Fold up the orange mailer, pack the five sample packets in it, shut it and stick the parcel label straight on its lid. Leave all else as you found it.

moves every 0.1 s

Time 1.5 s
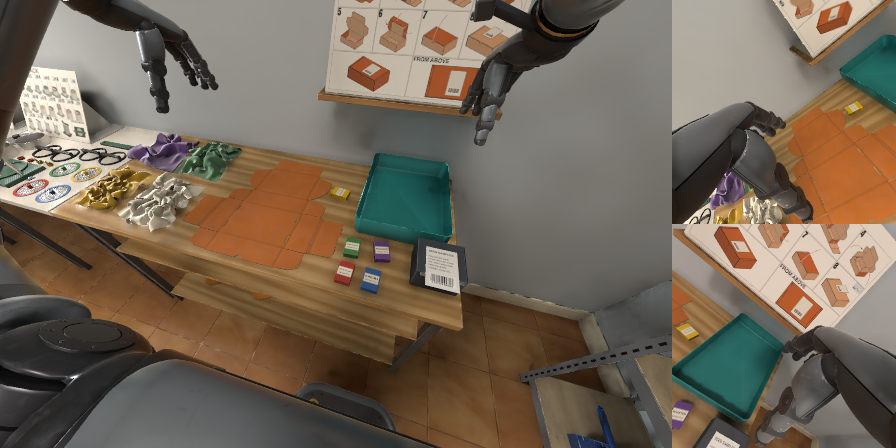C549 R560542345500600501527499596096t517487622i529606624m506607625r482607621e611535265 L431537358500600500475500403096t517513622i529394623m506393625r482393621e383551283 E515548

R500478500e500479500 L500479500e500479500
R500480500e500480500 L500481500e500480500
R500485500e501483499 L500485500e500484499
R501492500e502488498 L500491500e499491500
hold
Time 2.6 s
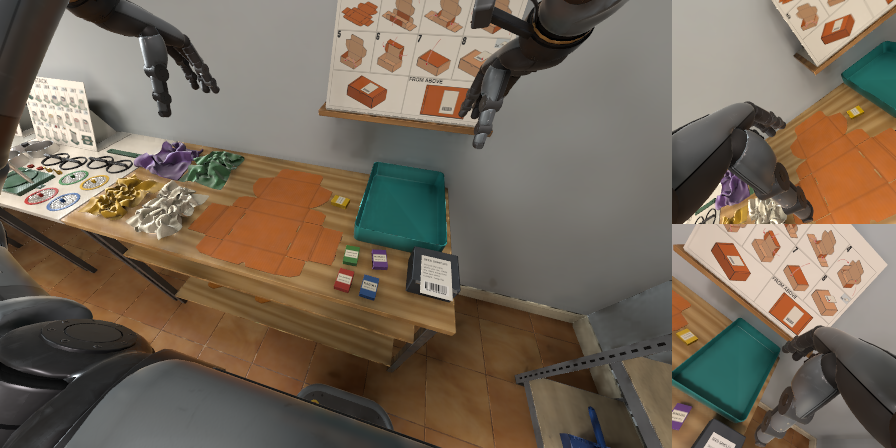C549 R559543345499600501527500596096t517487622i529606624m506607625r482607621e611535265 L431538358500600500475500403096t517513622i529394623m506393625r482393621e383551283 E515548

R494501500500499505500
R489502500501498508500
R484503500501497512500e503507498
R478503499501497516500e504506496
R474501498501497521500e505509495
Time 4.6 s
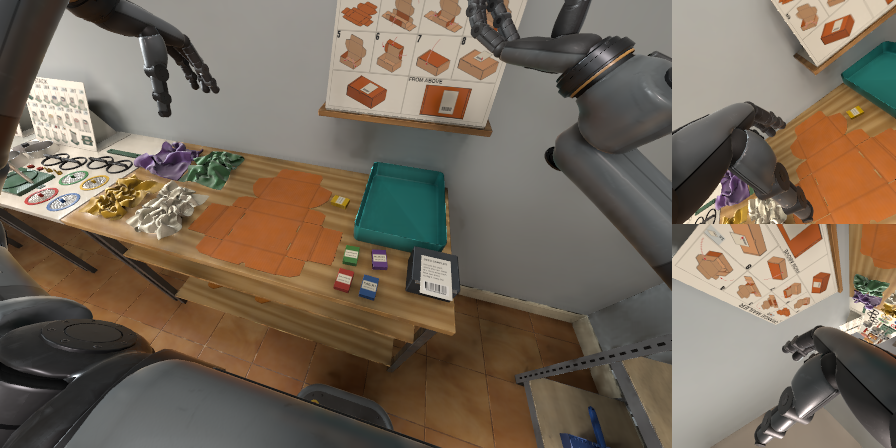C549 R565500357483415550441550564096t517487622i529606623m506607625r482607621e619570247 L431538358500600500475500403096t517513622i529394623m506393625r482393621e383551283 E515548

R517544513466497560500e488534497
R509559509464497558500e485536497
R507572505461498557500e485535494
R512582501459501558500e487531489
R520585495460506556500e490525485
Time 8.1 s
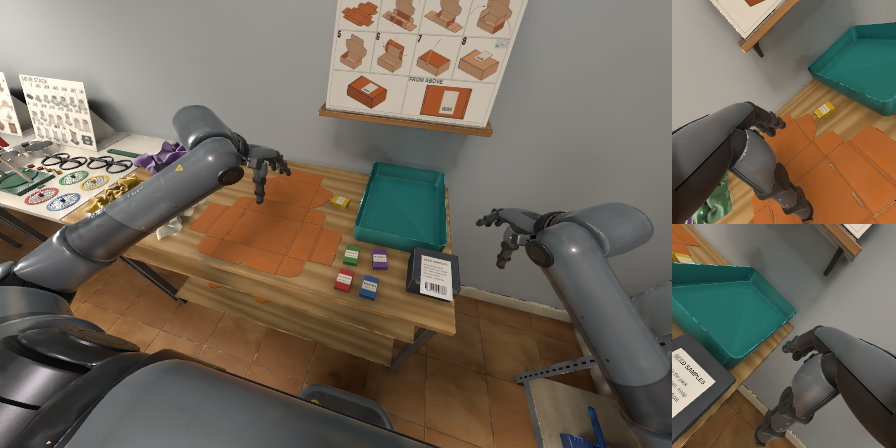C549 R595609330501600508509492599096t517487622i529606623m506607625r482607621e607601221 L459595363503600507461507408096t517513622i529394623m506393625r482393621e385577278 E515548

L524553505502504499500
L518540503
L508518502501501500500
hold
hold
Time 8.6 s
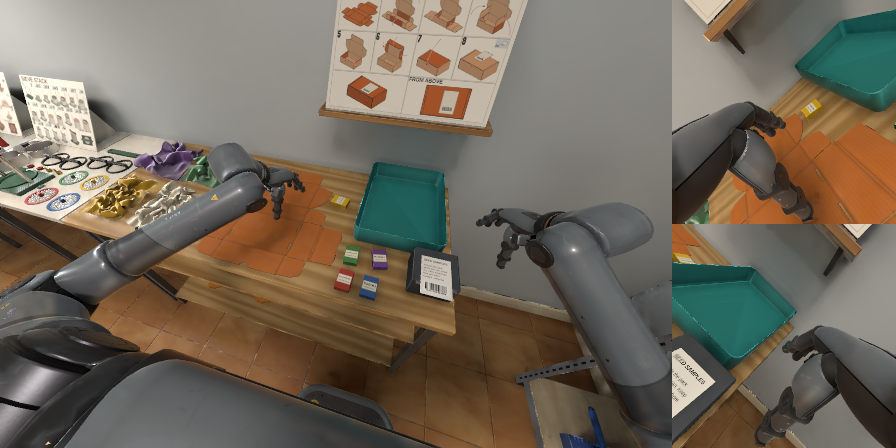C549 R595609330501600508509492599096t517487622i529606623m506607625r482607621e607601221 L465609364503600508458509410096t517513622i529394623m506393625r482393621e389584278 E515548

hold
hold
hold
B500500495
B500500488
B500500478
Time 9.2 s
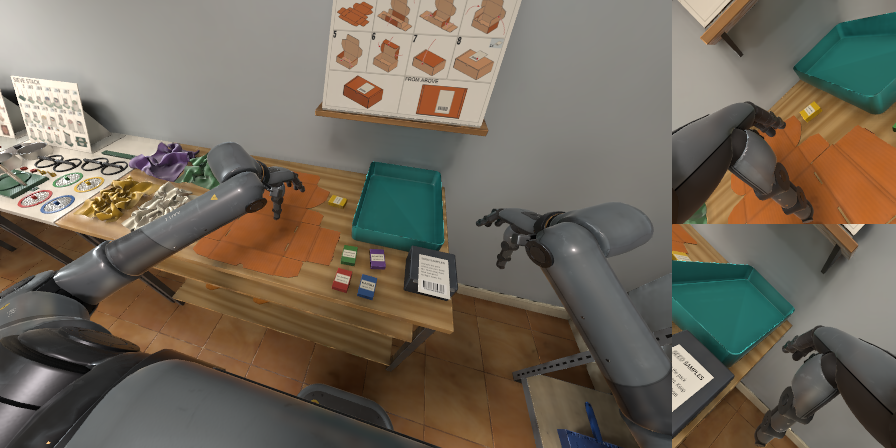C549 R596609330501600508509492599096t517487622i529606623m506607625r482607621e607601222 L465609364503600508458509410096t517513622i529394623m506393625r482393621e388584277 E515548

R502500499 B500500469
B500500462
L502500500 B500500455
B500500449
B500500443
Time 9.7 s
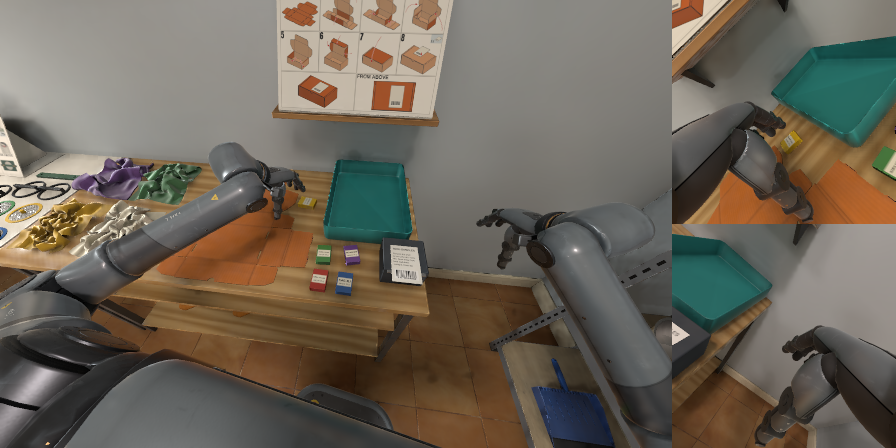C549 R596609330501600508509492599096t517487622i529606623m506607625r482607621e607601223 L466609365503600508458509410096t517513622i529394623m506393625r482393621e388584276 E515548

R501500499 B500500438
B500500432
L501499499 B500500428
B500500424
B500500421
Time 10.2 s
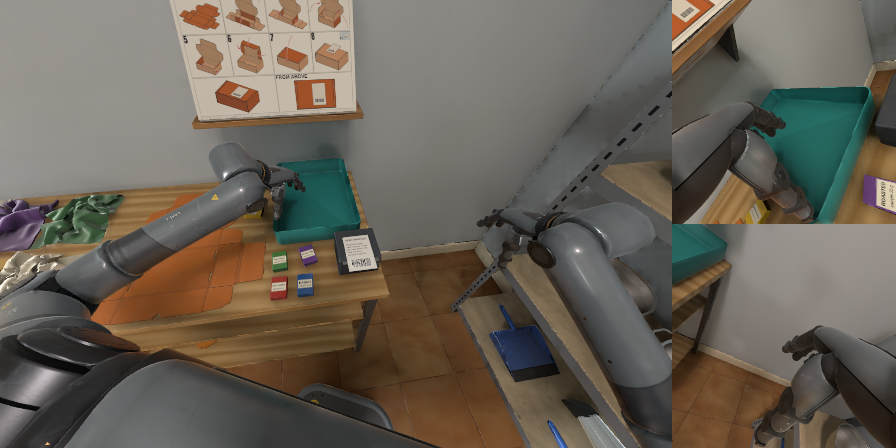C549 R596609329501600508509492599096t517487622i529606623m506607625r482607621e607601221 L466608364503600508458509410096t517513622i529394623m506393625r482393621e389584278 E515548

B500500418
B500500417
B500500417
L500500500 B500500418
L500500500 B500500420
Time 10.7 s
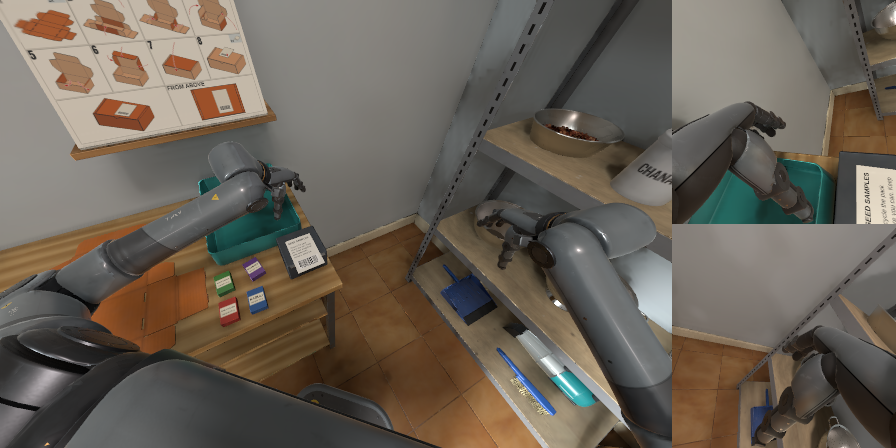C549 R596609329501600508509492599096t517487622i529606623m506607625r482607621e607601224 L466609365503600508458509410096t517513622i529394623m506393625r482393621e387584275 E515548

B500500422
B500500424
B500500428
B500500433
B500500439
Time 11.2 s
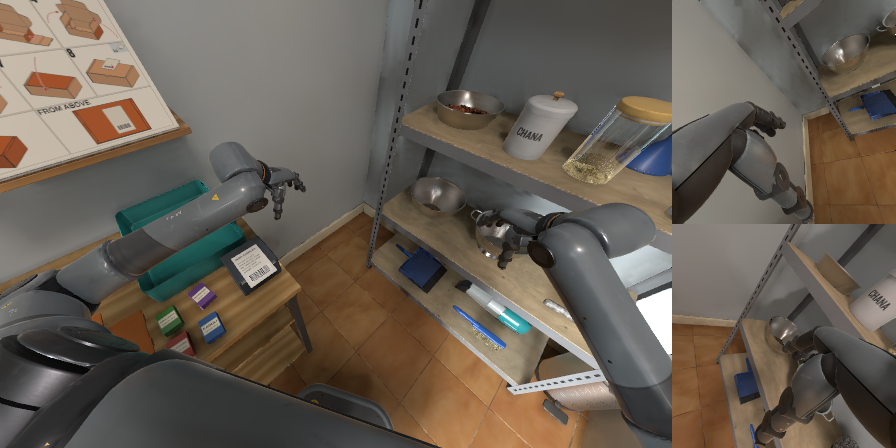C549 R596609329501600508509492599096t517487622i529606623m506607625r482607621e607601224 L466609365503600508458509410096t517513622i529394623m506393625r482393621e387584276 E515548

B500500445
L499500500 B500500451
R499500500 B500500458
B500500466
L499500499 B500500474
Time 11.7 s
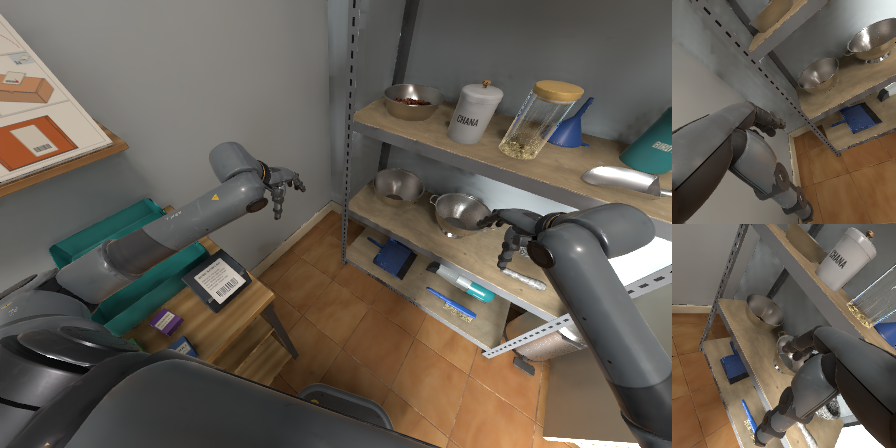C549 R596609329501600508509492599096t517487622i529606623m506607625r482607621e607601222 L466609365503600508458509410096t517513622i529394623m506393625r482393621e388584277 E515548

R499499501 B500500481
L498500500 B500500489
R499500501 B499500497
B493500500
B484500501
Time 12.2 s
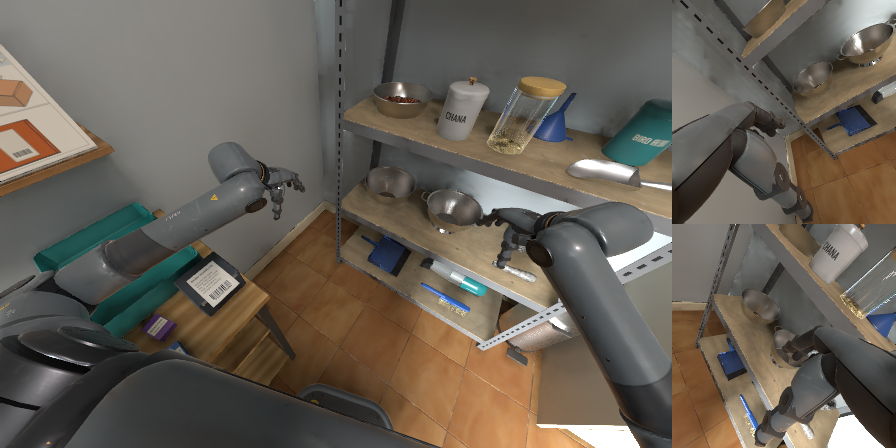C549 R595609329501600508509492599096t517487622i529606623m506607625r482607621e607601221 L465609364503600508458508410096t517513622i529394623m506393625r482393621e389584278 E515548

B474500501
L499497496 B465500501
B457500501
B451500501
B445500501
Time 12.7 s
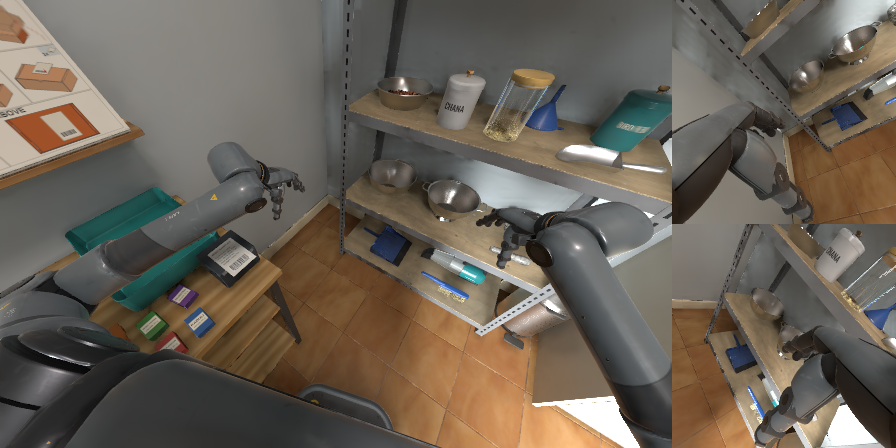C549 R596609330501600508509492599096t517487622i529606623m506607625r482607621e608601224 L465609364503600508458509410096t517513622i529394623m506393625r482393621e389584281 E515548

B439500501
B435500501
B433500501
B433500502
B433500502
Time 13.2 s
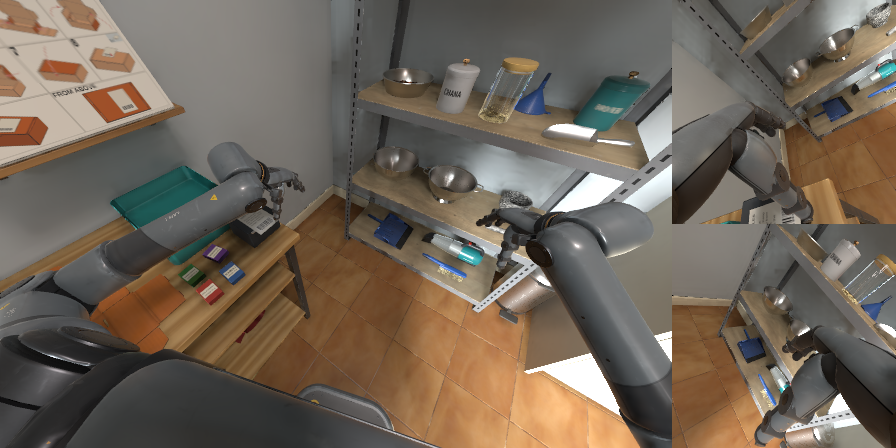C549 R596609330501600508509492599096t517487622i529606623m506607625r482607621e608601225 L465608364503600508458509410096t517513622i529394623m506393625r482393621e390584282 E515548

B434500501
B437500501
B442500501
B447500501
B454500501
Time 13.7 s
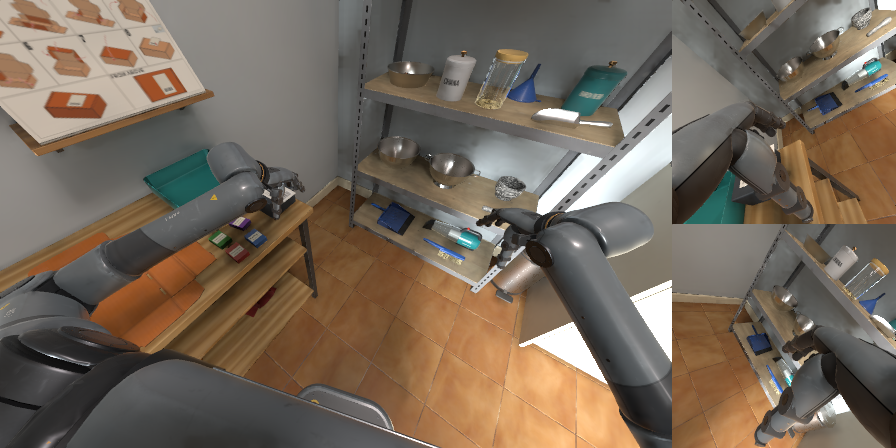C548 R596609330501600509509491599096t517487622i529606623m506607625r482607621e607601222 L465608365503600508458509410096t517513622i529394623m506393625r482393621e389584279 E515548

B462500501
B470500500
B479500500
B489500500
B497500501
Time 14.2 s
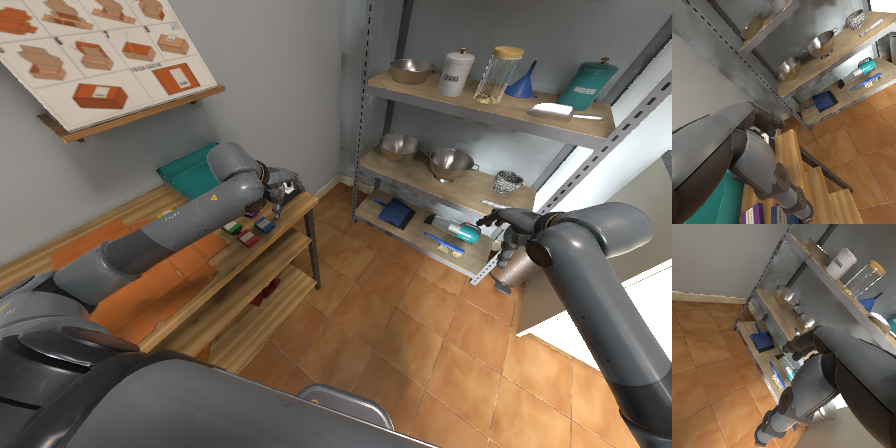C548 R596608330501600509509491599096t517487622i529606623m506607625r482607621e607601222 L465608365503600509458509410096t517513622i529394623m506393625r482393621e389584279 E515548

B500500506
B500500515
B500500524
L498499498 B500500532
R498499500 B500500539
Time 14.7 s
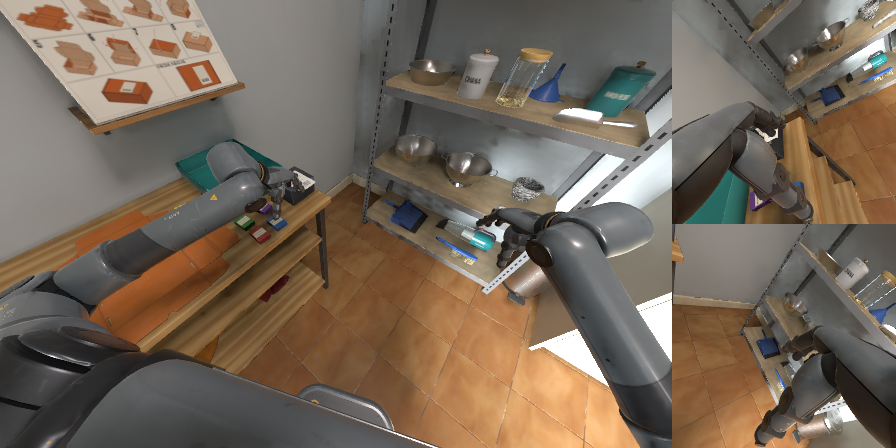C549 R596609330501600508509492599096t517487622i529606623m506607625r482607621e607601222 L465608364503600508458509410096t517513622i529394623m506393625r482393621e389584278 E515548

B500500546
B500500552
L499500500 B500500558
R499500500 B500500564
B500500569
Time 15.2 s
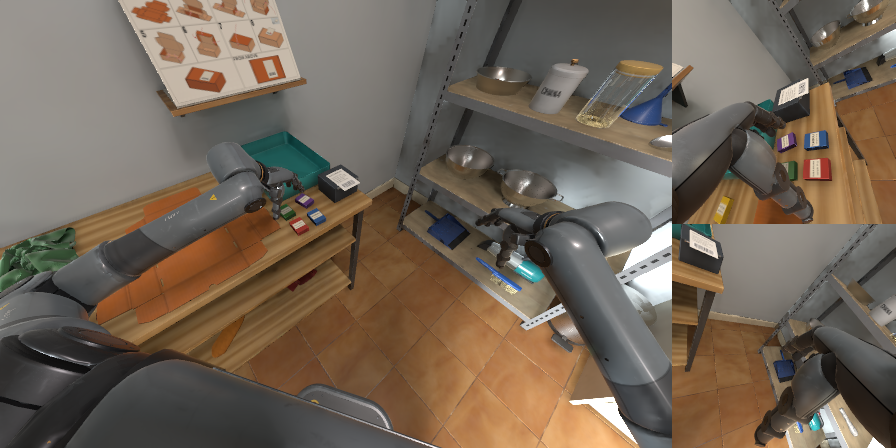C549 R595609330501600508509492599096t517487622i529606623m506607625r482607621e607601219 L465609364503600508458509410096t517513622i529394623m506393625r482393621e390584281 E515548

B500500573
B500500577
L499499499 B500500579
R499499500 B500500582
B500500583
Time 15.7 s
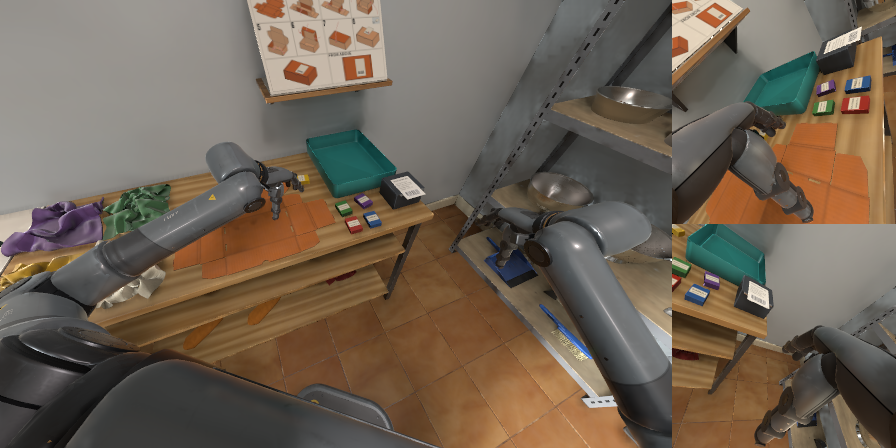C549 R595609330501600508509492599096t517487622i529606623m506607625r482607621e607601218 L465608364503600508458509410096t517513622i529394623m506393625r482393621e390583281 E515548

B500500583
B500500582
B500500580
B500500579
B500500576
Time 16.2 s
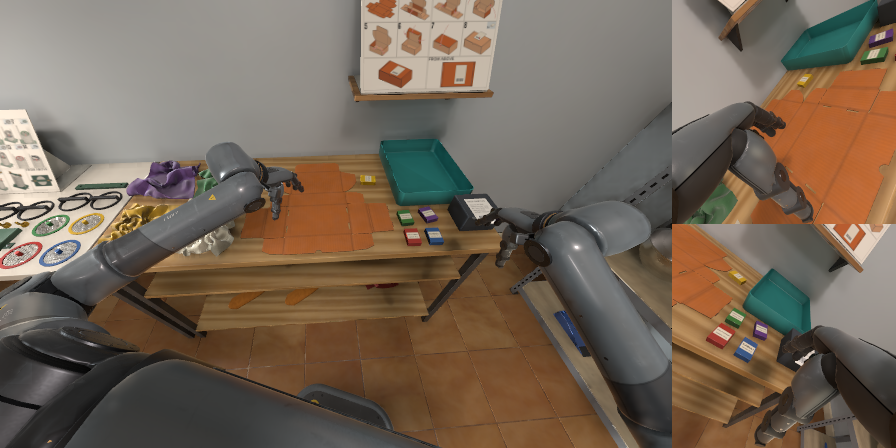C549 R595609330501600508509492599096t517487622i529606623m506607625r482607621e607601219 L465608364503600508458509410096t517513622i529394623m506393625r482393621e390584281 E515548

L500500500 B500500572
B500500567
R501500499 B500500562
B500500556
L501500500 B500500549
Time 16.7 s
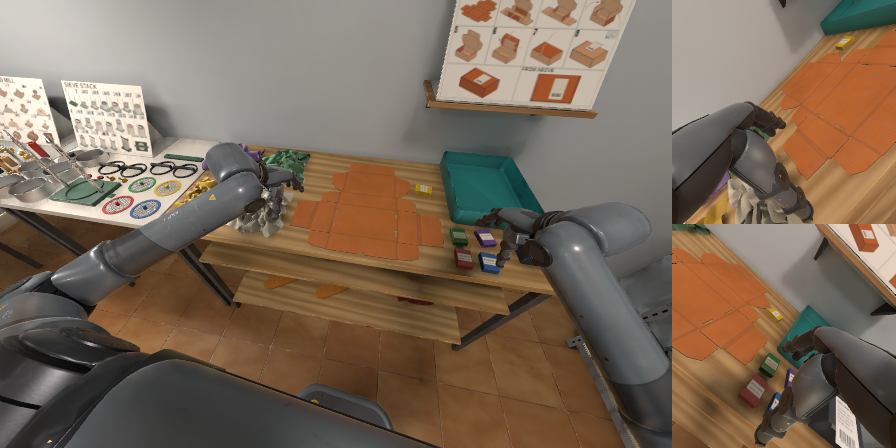C549 R595609330501600508509492599096t517487622i529606623m506607625r482607621e607601220 L465609364503600508458509410096t517513622i529394623m506393625r482393621e390584280 E515548

B500500543
R501500499 B500500536
L501499500 B500500528
B500500520
B500500512
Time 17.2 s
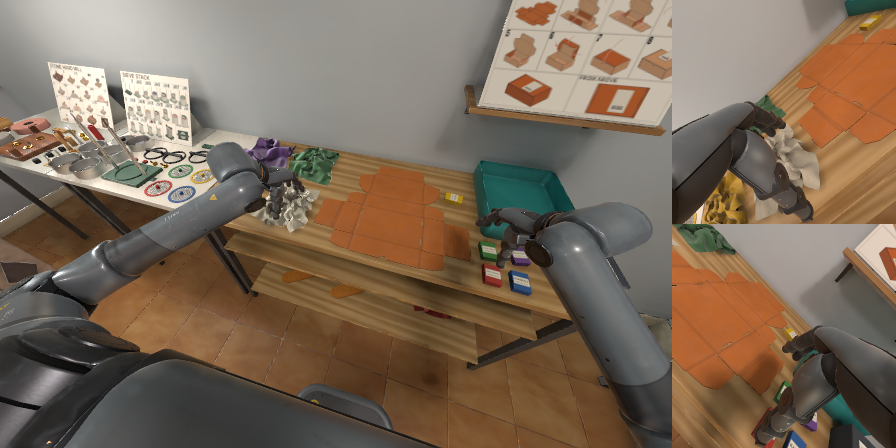C549 R595609330501600508509492599096t517487622i529606623m506607625r482607621e607601221 L465608364503600508458509410096t517513622i529394623m506393625r482393621e389584278 E515548

R501500499 L502500500
hold
hold
hold
R500500500
hold
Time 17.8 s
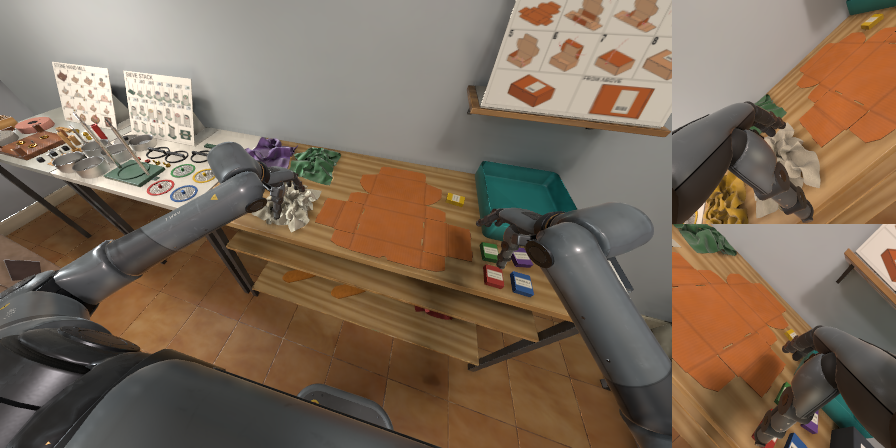C549 R596609330501600508509492599096t517487622i529606623m506607625r482607621e607601221 L465608364503600508458509410096t517513622i529394623m506393625r482393621e389584278 E515548

hold
E497500
E481502
E458504
E441506
E444506
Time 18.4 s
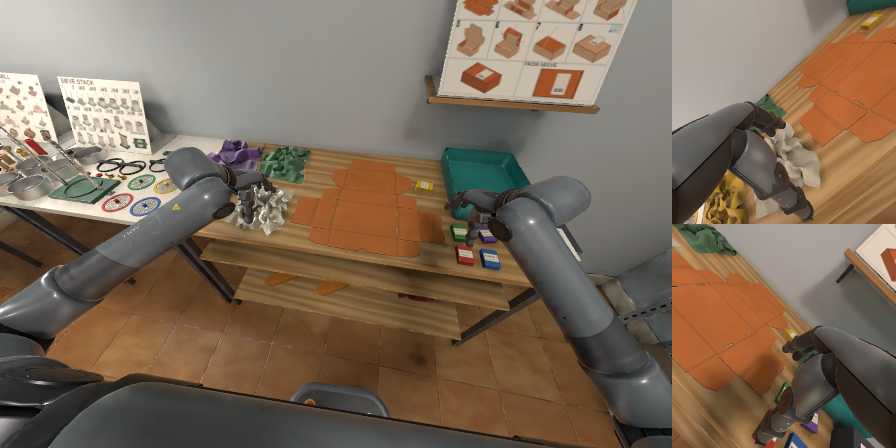C550 R576608345499600508491492599096t517487622i529606623m506607625r482607621e606601241 L442608357502600509474509404096t517513622i529394623m506393625r482393621e381583258 E505549

hold
hold
hold
hold
hold
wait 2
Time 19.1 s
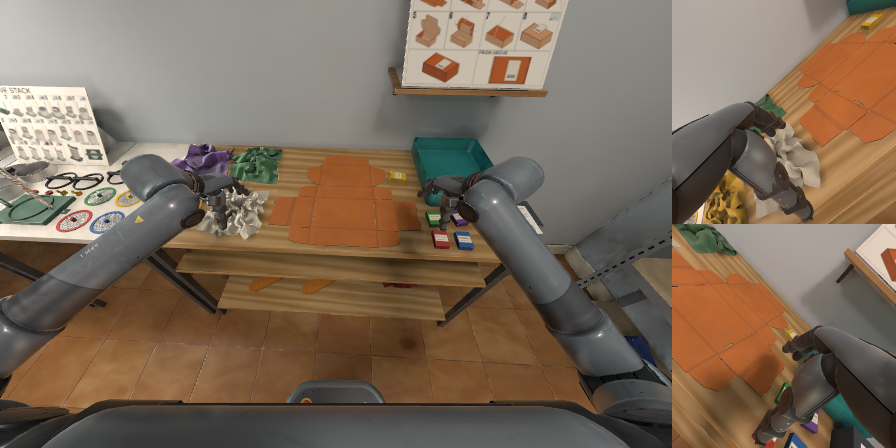C550 R565608352499600508482492598096t517487622i529606623m506607625r482607621e605601250 L430608351501600509483509402096t517513622i529394623m506393625r482393621e379583248 E500550

R496508517497505500500 L510508520497496500500
R492516534495511500500 L521517539494492500500
R491520543494513500500 L526521549493491500500
R491521543494512500500 L526521549494491499500
R491518540494512500500 L526519546495491500500
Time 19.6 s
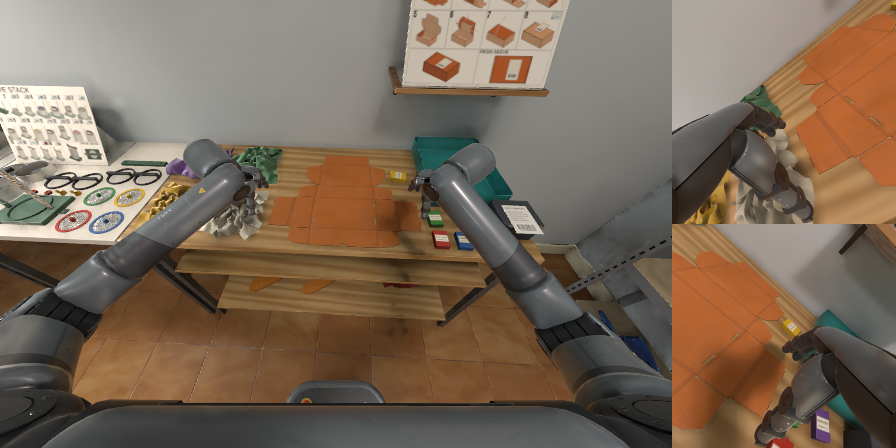C550 R561617370498600498502502600096t517487622i529606623m506607625r482607621e597600266 L442617372501600498497498400096t517513622i529394623m506393625r482393621e391588269 E500550

R491517538495513500500 L526518544494491500500
R490518539495513500500 L526518545494491500500
R491520539495512500500 L526521545495491500500
R493521534495510500500 L522523539496492500500
R494523525497508500500 L517524529497494500500
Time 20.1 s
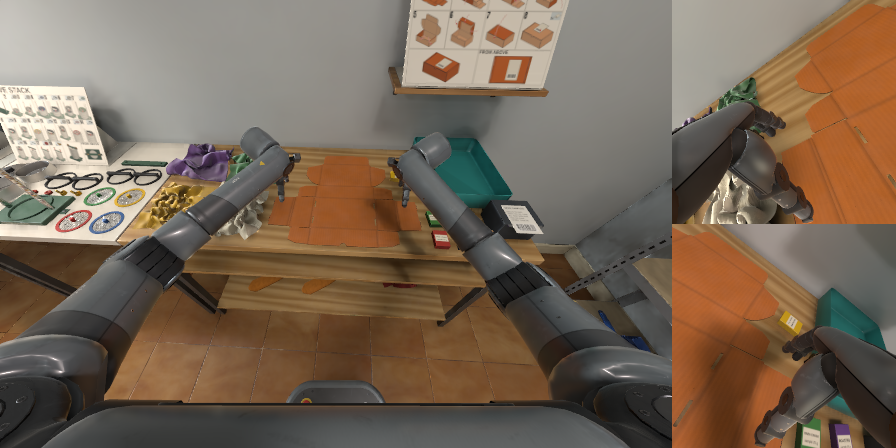C550 R556628389496599487523514596096t517487622i529606623m506607625r482607621e581595286 L455628394502599486513486402096t517513622i529394623m506393625r482393621e416585293 E500550

R496527512499505499500 L510527514499496500500
R498528502 L503529502
R499518498 L499519498
L499506499
R500501500
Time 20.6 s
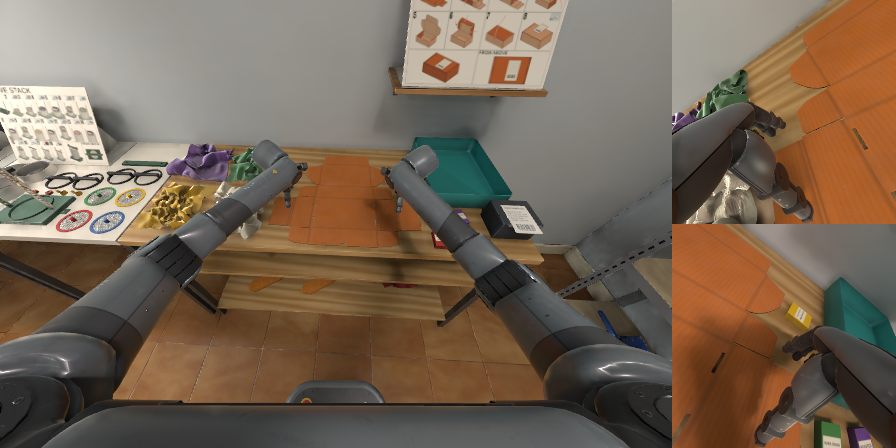C550 R555638391497599486526514596096t517487622i529606623m506607625r482607621e577595288 L456638397502599486515486402096t517513622i529394623m506393625r482393621e423586295 E500550

hold
R501501500 L500501500
R501505499 L501506499
R501510499 L502512499
R501513499 L502514499
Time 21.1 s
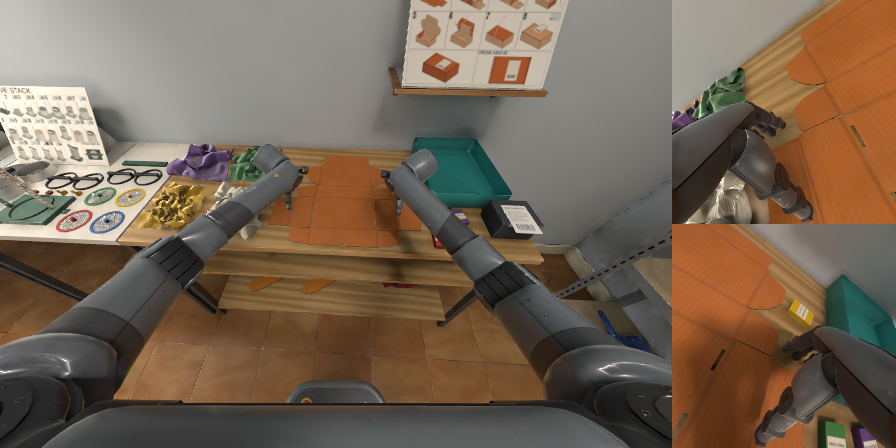C550 R556641391497599486526514596096t517487622i529606623m506607625r482607621e576596287 L457641397502599486515486402096t517513622i529394623m506393625r482393621e424587295 E500550

R501512499 L502513499
R501507499 L501508499
R500504499
hold
R500504500499500501500
